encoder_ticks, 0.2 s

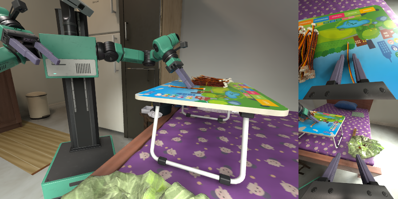R joints 46 42 -24 118 -107 76 -1, 459 -19 850, 50 65 -57, 79 -61 0, 50. L joints -47 77 61 105 -121 74 41, 456 494 754, 52 38 -76, 60 -80 0, 26. Torso joints 493. Camera 962 119 835, -91 33 -23, 34 94 0
2574,2524,1775,3393,834,2914,2035,50,1512,2925,2742,3241,671,2887,2510,26,493

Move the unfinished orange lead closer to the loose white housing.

2574,2524,1775,3393,833,2914,2035,50,1513,2924,2743,3242,671,2887,2509,0,493
